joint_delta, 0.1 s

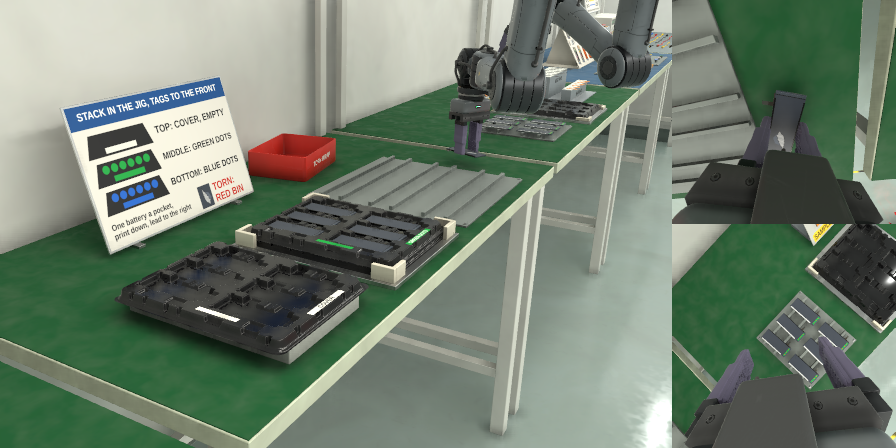R joints -2 0 28 124 2 -94 -2, 427 -459 228, 41 -23 -88, -46 -89 2, 94. L joints 6 -3 -50 88 12 -95 25, 340 -56 37, 0 3 -100, -23 -97 -3, 37. Torso joints 550. Base. Camera -517 1457 481, 60 -71 -36, -76 -65 1

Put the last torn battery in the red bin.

L511550497554516436525463 B500500500
